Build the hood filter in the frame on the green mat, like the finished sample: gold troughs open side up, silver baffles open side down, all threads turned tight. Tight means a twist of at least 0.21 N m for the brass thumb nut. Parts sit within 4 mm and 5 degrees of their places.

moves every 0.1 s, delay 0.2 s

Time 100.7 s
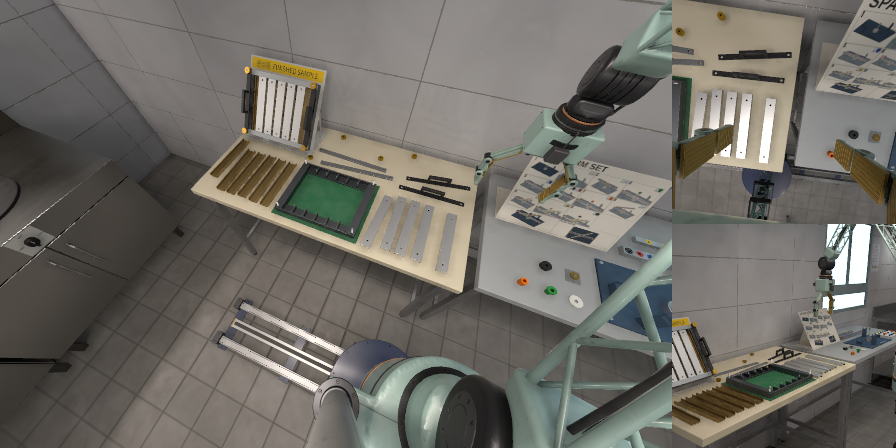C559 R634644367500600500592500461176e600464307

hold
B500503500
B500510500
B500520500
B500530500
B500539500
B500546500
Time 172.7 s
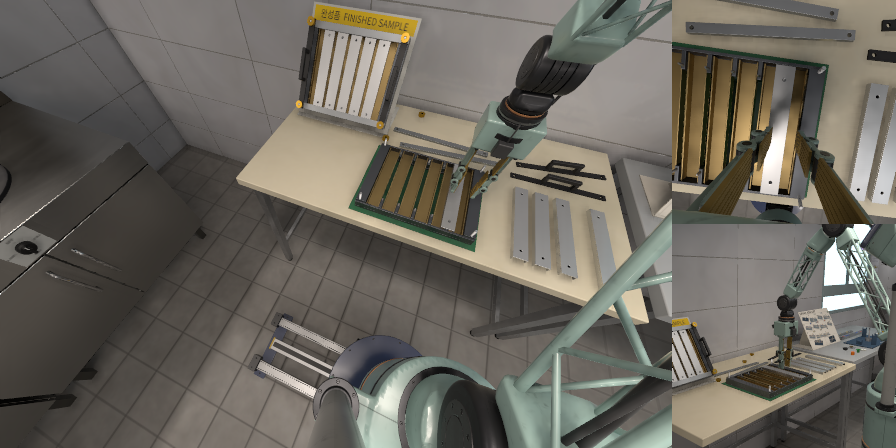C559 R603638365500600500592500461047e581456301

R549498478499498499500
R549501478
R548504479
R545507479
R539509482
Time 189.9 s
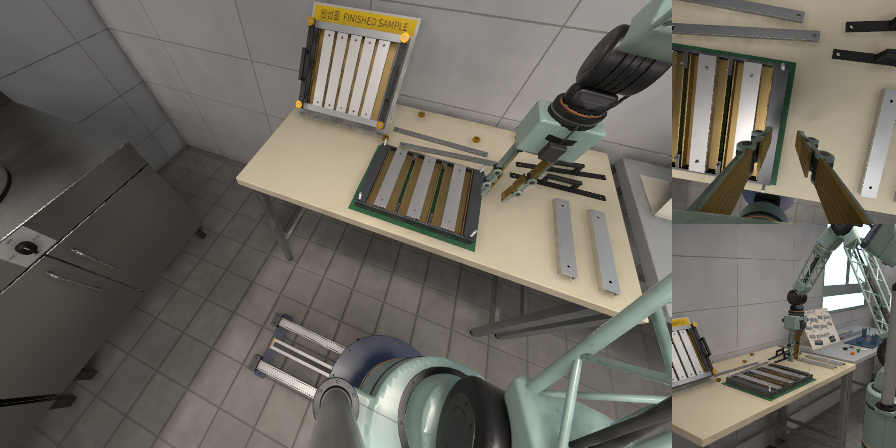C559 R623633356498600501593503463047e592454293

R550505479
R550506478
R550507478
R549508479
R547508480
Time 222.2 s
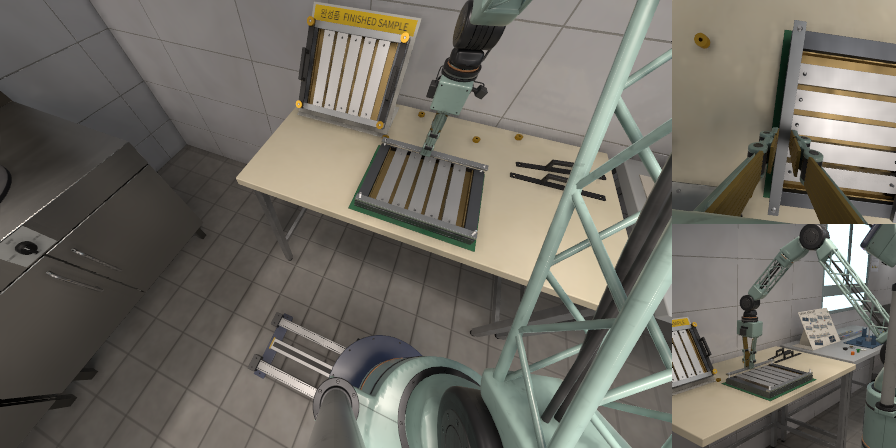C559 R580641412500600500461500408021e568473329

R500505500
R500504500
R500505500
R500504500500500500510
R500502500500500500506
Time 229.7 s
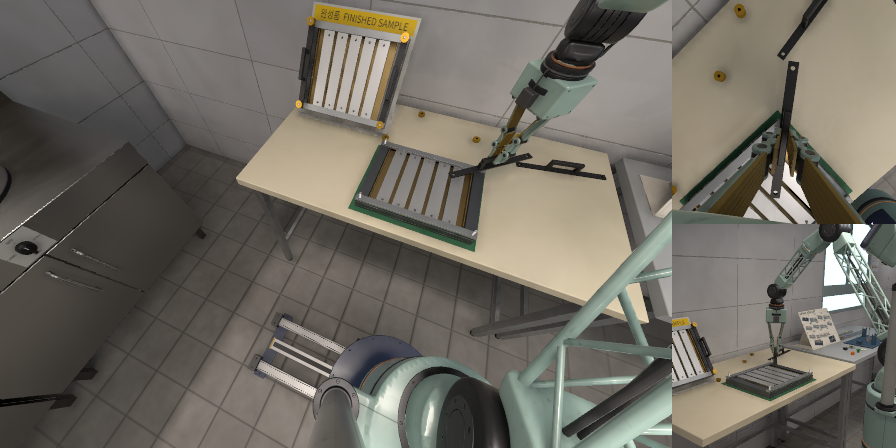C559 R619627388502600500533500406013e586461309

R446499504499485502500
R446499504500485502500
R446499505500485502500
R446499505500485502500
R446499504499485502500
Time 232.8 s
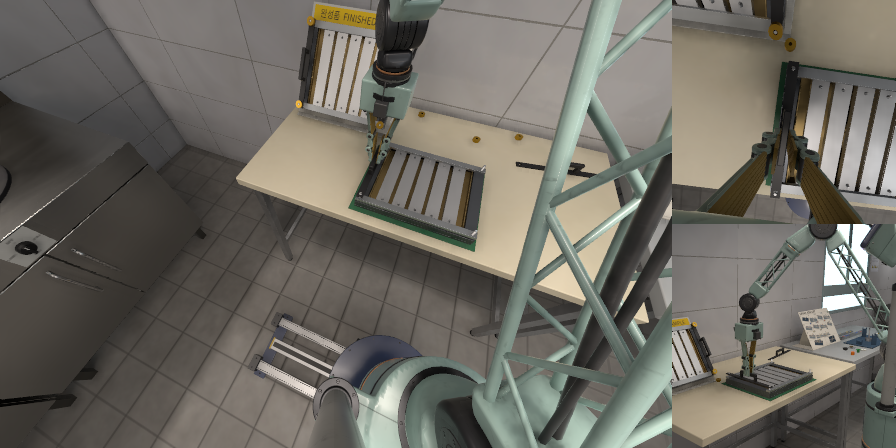C559 R532634395500600500592500461013e542462316

R500505501500500500510
R500503501500500500509
R500501500
hold
hold
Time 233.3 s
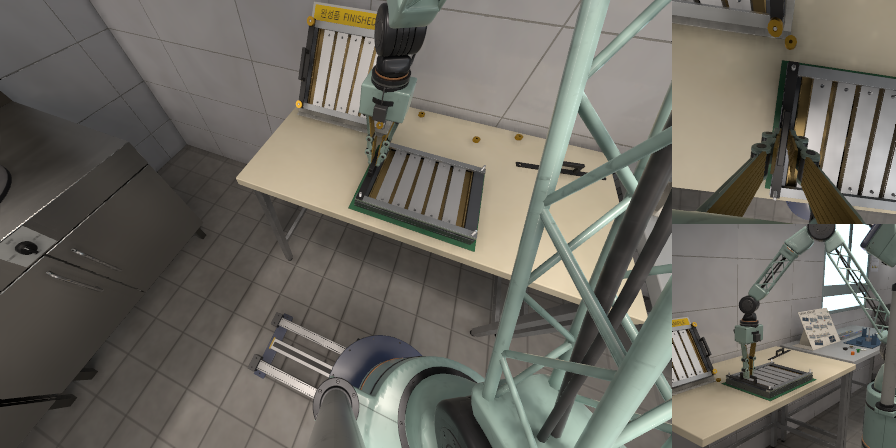C559 R532636395500600500592500461022e542463317

hold
R500488500
R502476500
R512468500500503500500
R525471501499506500504
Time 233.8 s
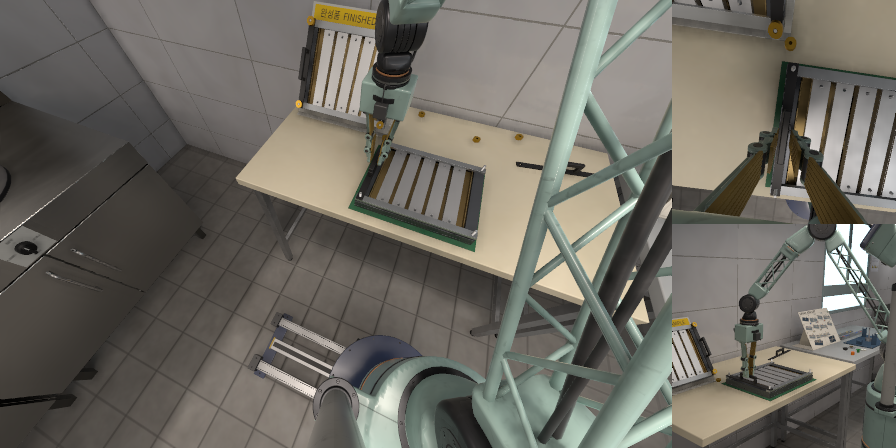C559 R533631395500600500592500461022e542461314

R540480501499509500500
R550491502500512500500
R555498502500513500500
R556498502499513500500
R556498502499513499500
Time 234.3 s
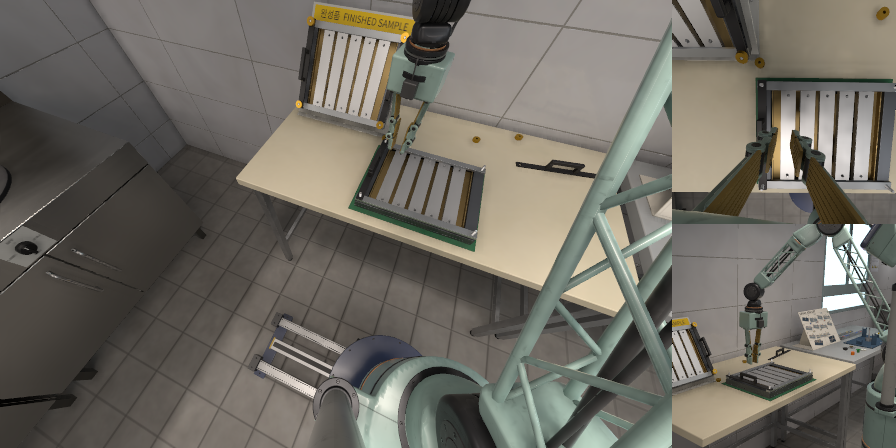C559 R554622396499600500584501445026e554457309

R557499502500514498500
R556500501500514498500
R556500501500513498500
R556501502500513498500
R556501501500513498500
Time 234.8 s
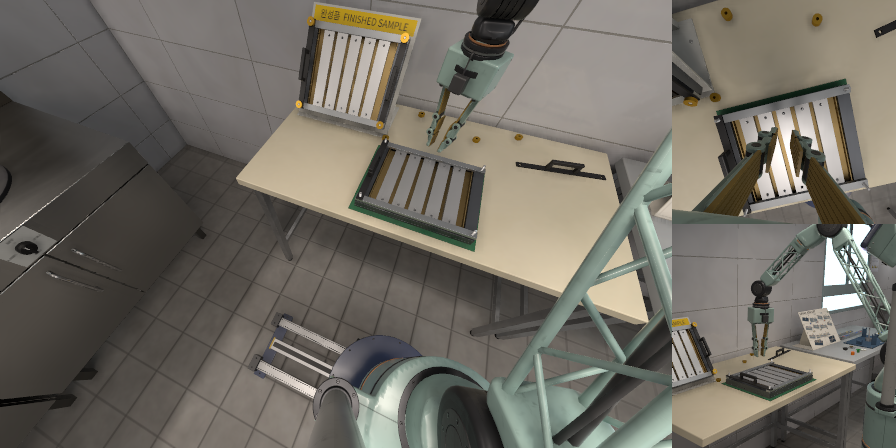C559 R584621397498600500567501426026e569459309

R556503502500513498500
R556503502500513498500
R555503502500513498500
R556504502500513498500
R556505502500513497500
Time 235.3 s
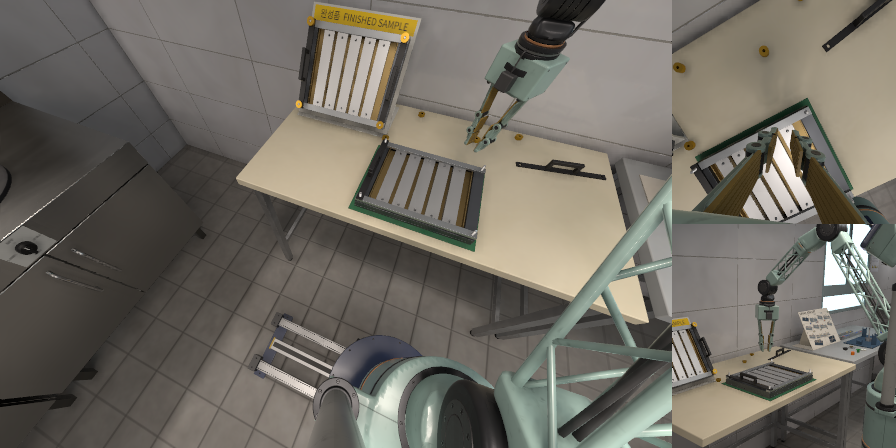C559 R614622398498600500548501412026e585463312

R556505502500513498500
R555506502500513498500
R556506502500513498500
R555507502500513498500
R556507502500513498500
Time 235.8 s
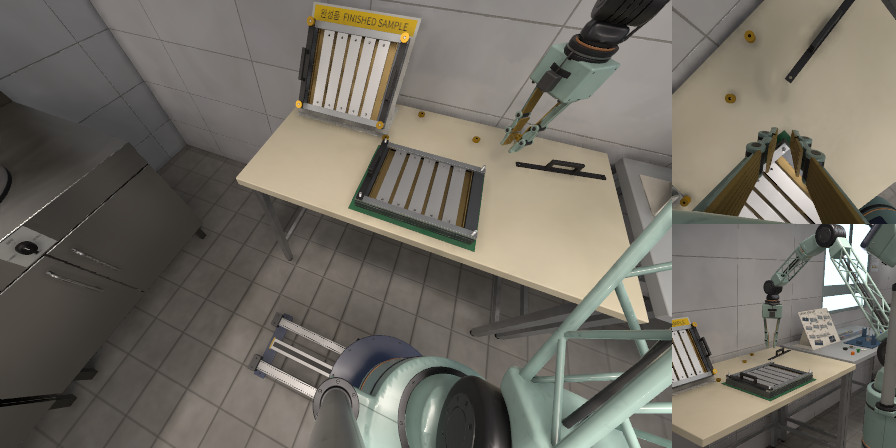C559 R644624399498600500525500403026e601470315

R556508502500513498500
R555509502500513498500
R555509502500513497500
R555510502501513497500
R554510502501513498500
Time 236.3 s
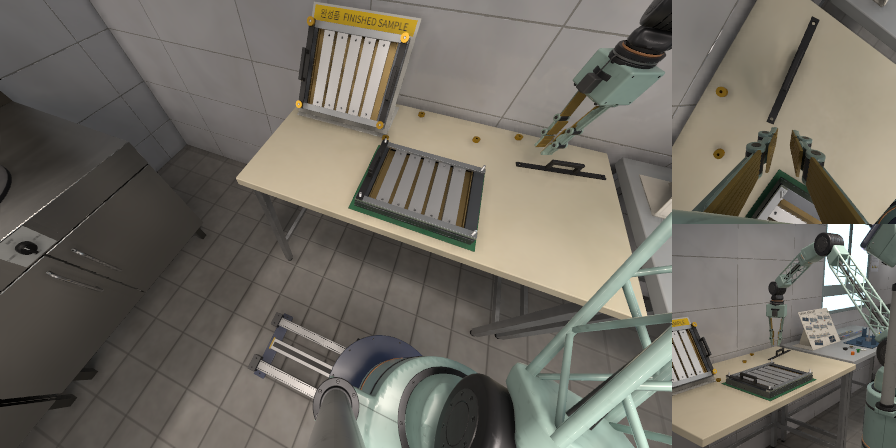C559 R674628400498600499500499400026e618481318

R553511502501512498500
R546511502500512498500
R537510501500510498500
R524512501501506498500
R514513501
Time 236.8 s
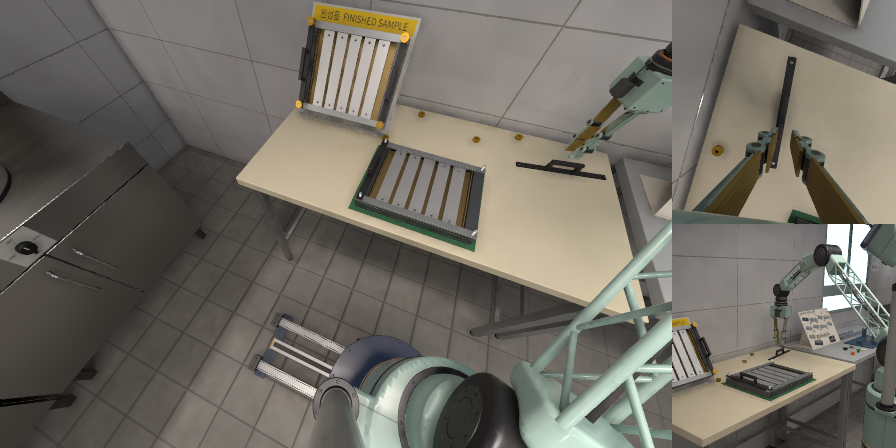C559 R699633400498600499478498402026e634494321

R505508501
R501503501
hold
R500500500500500499500
R500502500
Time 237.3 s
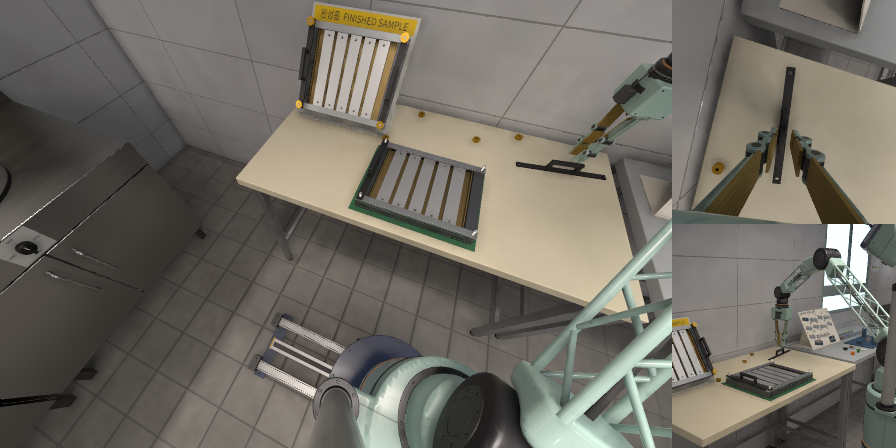C559 R703636401499600500476500403026e636496322

R500508501
R500515501
R500520501
R500519500
R500515500
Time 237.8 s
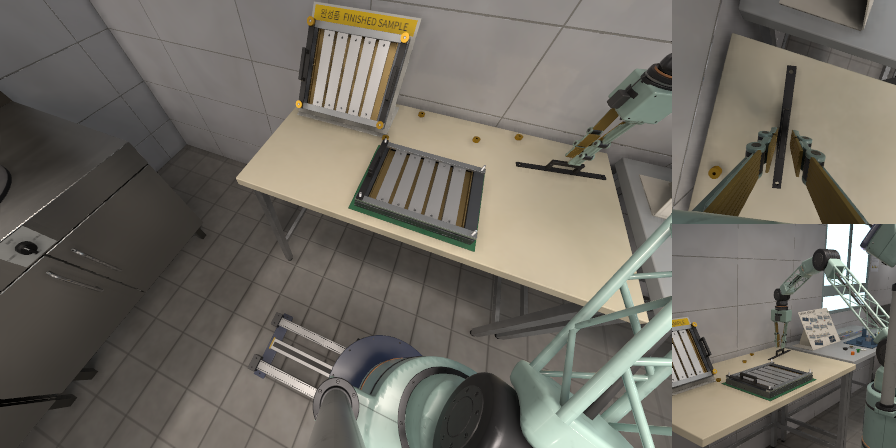C559 R703642401500600499476499403026e637499324

R500510500
R500505500
hold
hold
R500499500500500500474
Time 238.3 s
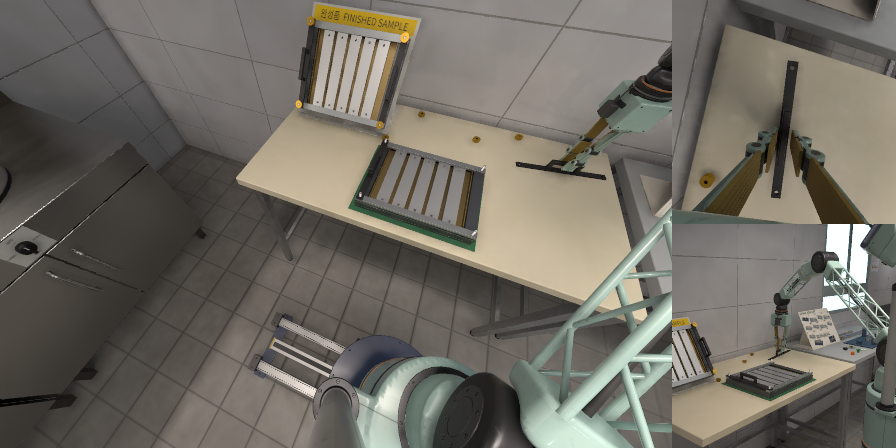C559 R703647401500600500476500403026e638501325

hold
hold
hold
hold
hold
hold
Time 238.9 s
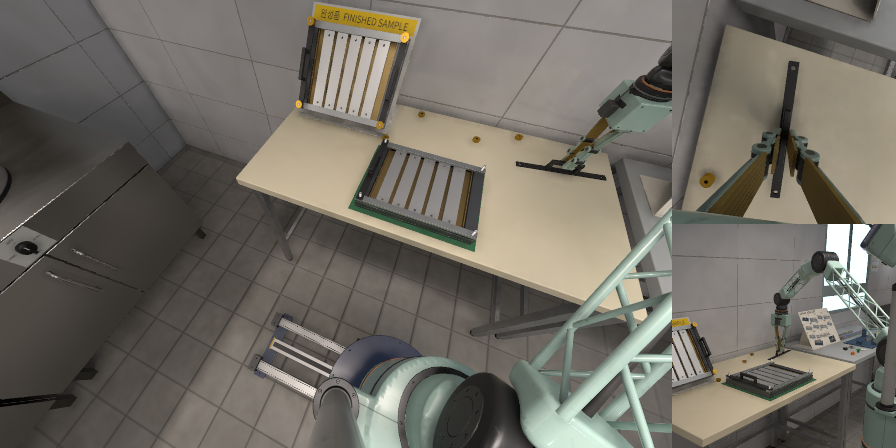C559 R703647401500600500476500403013e638500325

hold
R495491498500498500500
R488483495500494500500
R474478489500489500500
R463481484500484500500
R456481481499481500500
R454482480499480501500
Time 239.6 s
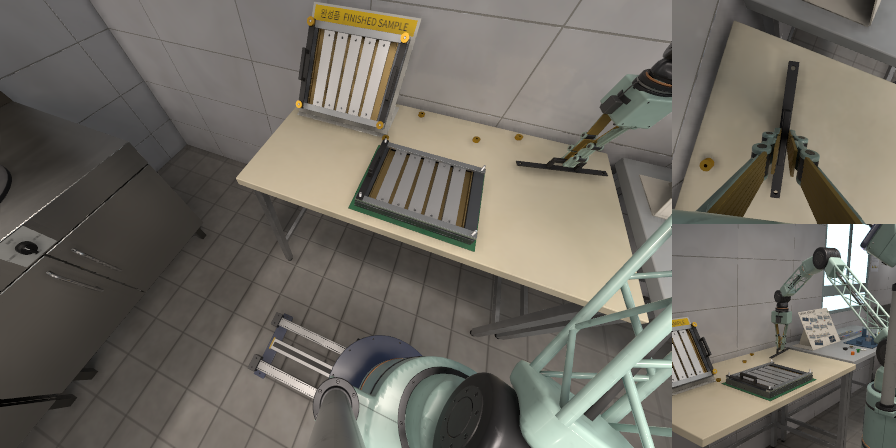C559 R695640398500600500488501401013e630489320

R453484480498480502500
R454485480498480502500
R453487480498480502500
R453488479498479502500
R452490479498479502500
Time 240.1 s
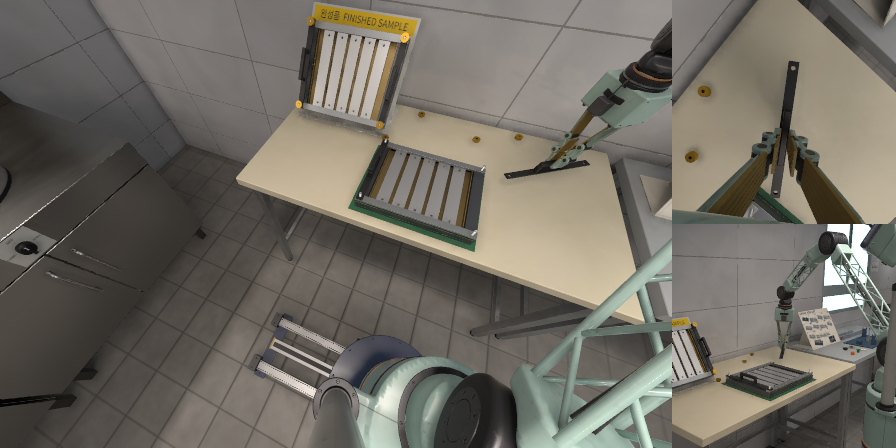C559 R671632387502600501526501403013e614472310

R452491479498479502500
R452493480498479502500
R452494479498479502500
R452495480498479502500
R452497479498479502500
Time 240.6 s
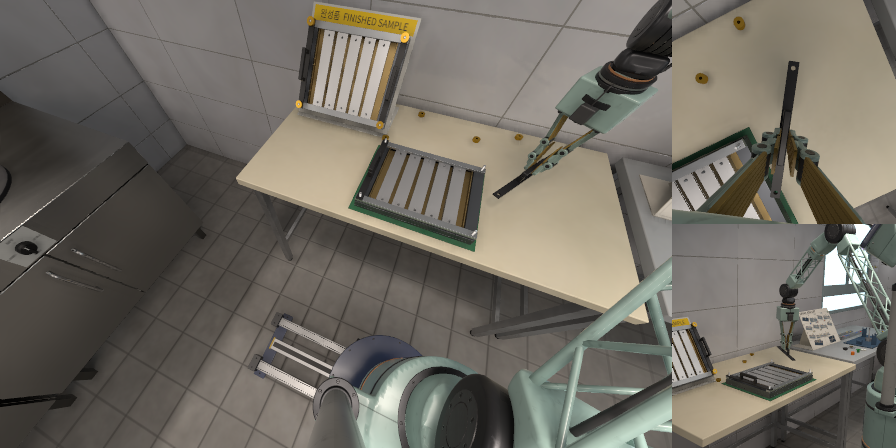C559 R645627376502600501561500421013e598460301

R452498480498480502500
R454500481499480502500
R460502483499483502500
R468504486499486502500
R479507491498491502500
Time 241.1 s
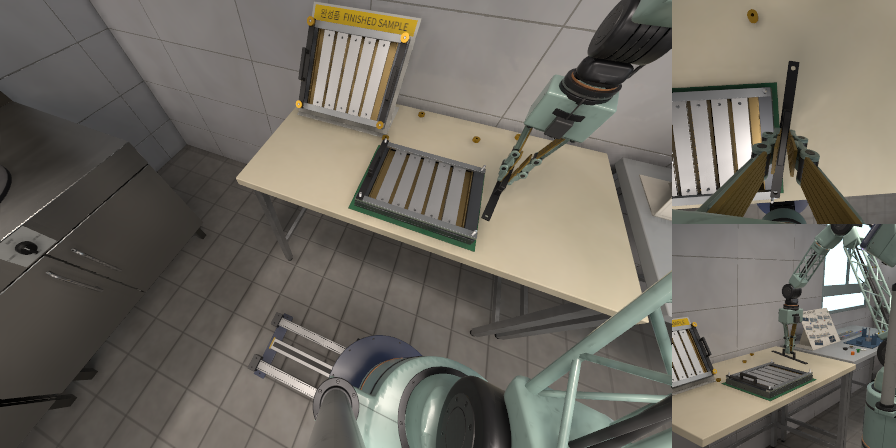C559 R620626365502600501586498450013e584452293

R489508496499495502500
R496507499499498502500
R499503500
hold
hold
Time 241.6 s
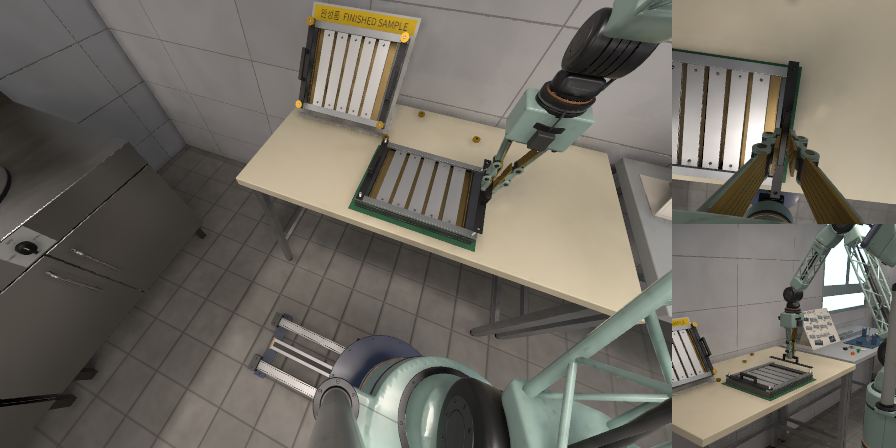C559 R611629361500600500592499461013e582452294

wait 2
R499501500
R499503500
R500505500
R500505500
R500505499
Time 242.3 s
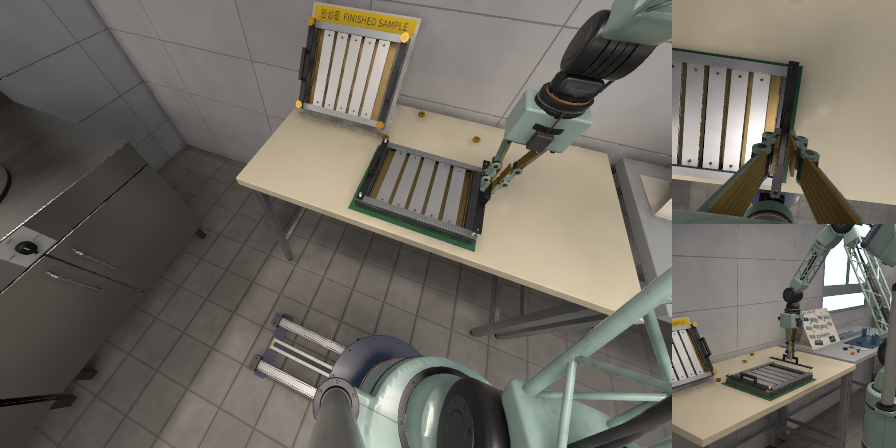C559 R611630361500600500592500461013e583453295

R500505499
R500505500
R500505500
R500505500
R500505500
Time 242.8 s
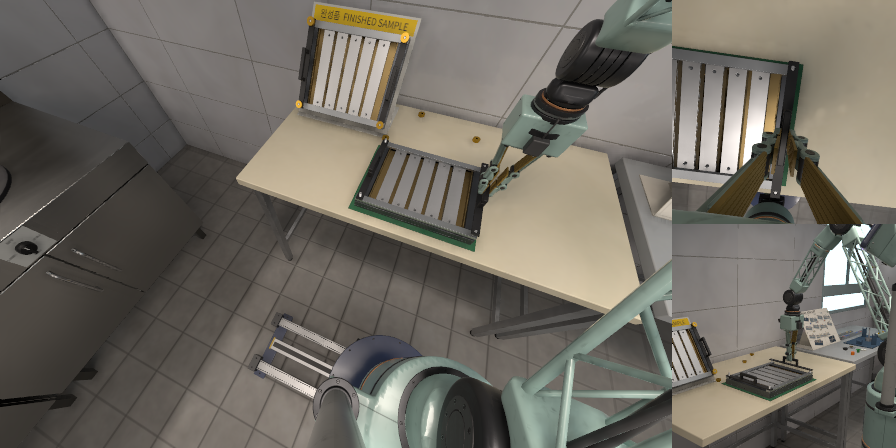C559 R611633361500600500592500461013e584454297

R500505500
R500505500500500500510
R500503500500500500509
hold
hold
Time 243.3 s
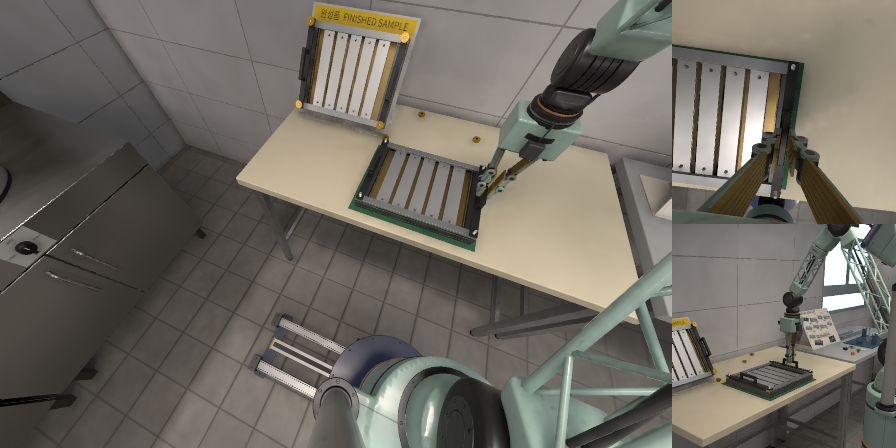C559 R611636361500600500592500461013e584455299

hold
hold
hold
hold
R500490501
R502480505500498500518
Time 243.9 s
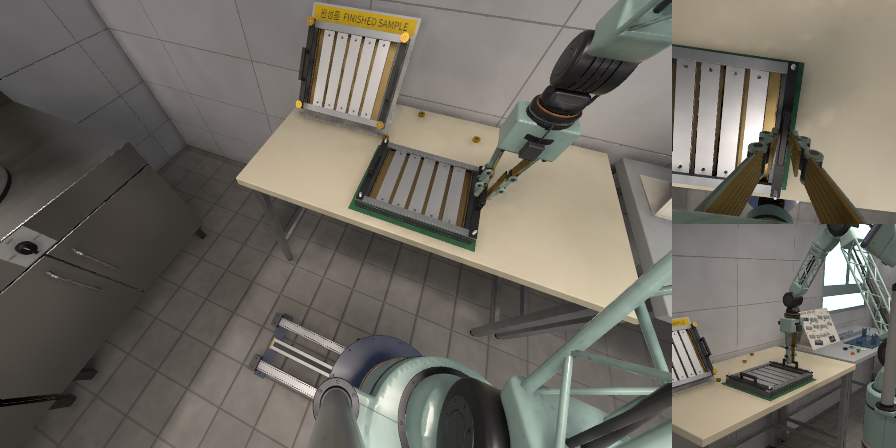C559 R611636361500600500592500461022e584455299

R507478519500487500500
R512485535500476500500
R515494545499470500500
R517498549500467500500
R518503551501467500500
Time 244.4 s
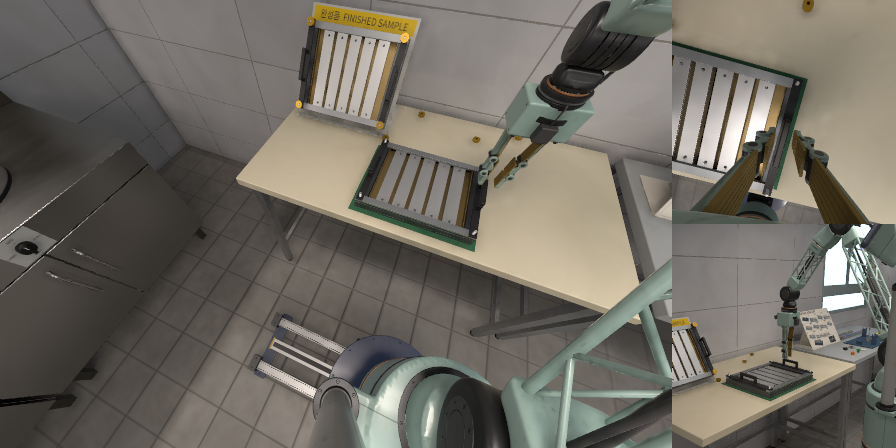C559 R615628371500600500599500484040e585456301

R517503550501467500500
R517504551502467500500
R517506551502467499500
R518508550502467499500
R517509550502467499500
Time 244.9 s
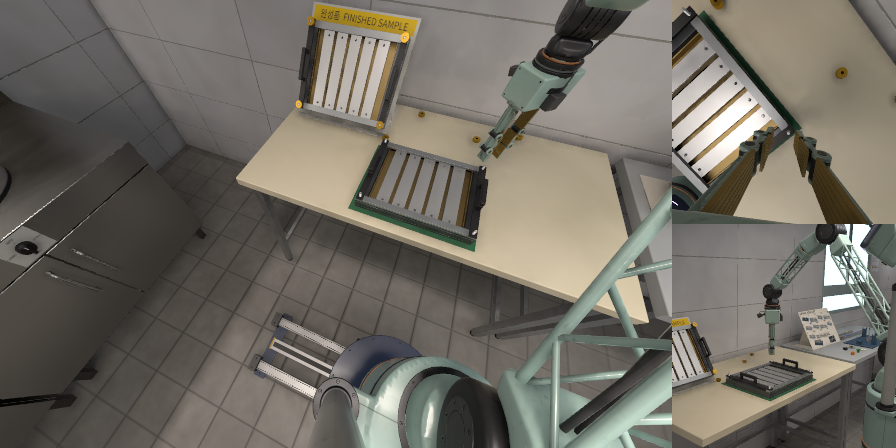C559 R624628398499600498590501544040e591469318

R518511549503468500500
R517513549503468500500
R517515548503469499500
R515516546502471499500
R513516538503475499500
